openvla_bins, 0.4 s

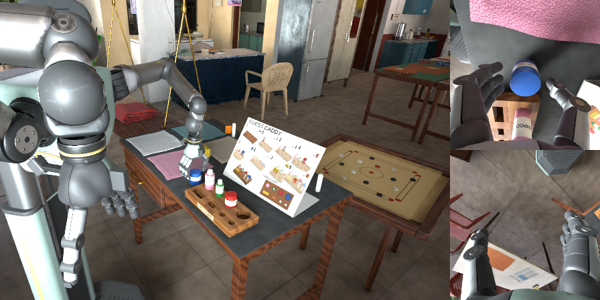R -198 138 478, -4 89 45, 17 -44 88, 126, tips 0 -75 145, 23 74 147, 0 74 147, -23 74 147. L -137 98 1374, -4 89 45, 79 -25 56, 75, tips 0 47 145, 23 -45 147, 0 -46 147, -23 -46 147. Base. Camera 1565, 4 -89 -45

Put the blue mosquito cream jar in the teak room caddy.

128 128 128 128 128 128 255 128 128 128 128 128 128 128 128 128 128 128 128 128 132 130 128 128 128 154 128 128 128 128 128 128 128 128 128 128 128 128 128 128 128
